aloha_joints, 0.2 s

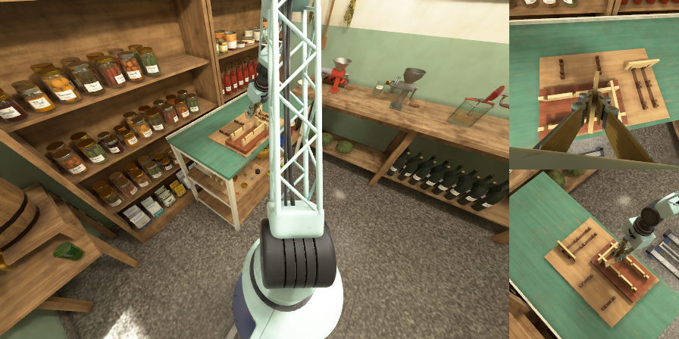R joints 52 41 101 41 21 -72, 649 -669 182, 41 -14 -90, -29 -96 2, 9. Torso joints 160. Camera 27 146 768, 40 -54 -74, -81 -59 0
[0.913, 0.716, 1.758, 0.716, 0.375, -1.261, 0.05, 0.160]

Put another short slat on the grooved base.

[0.930, 0.707, 1.800, 0.869, 0.443, -1.574, 0.00, 0.160]
